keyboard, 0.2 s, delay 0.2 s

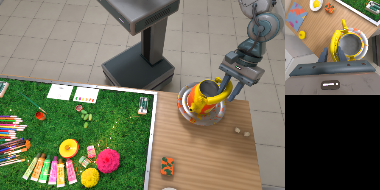R 280 531 269, -18 88 -44, -58 26 77, 31. Camera 720, -1 89 45, 100 1 0

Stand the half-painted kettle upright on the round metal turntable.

> r14 w4
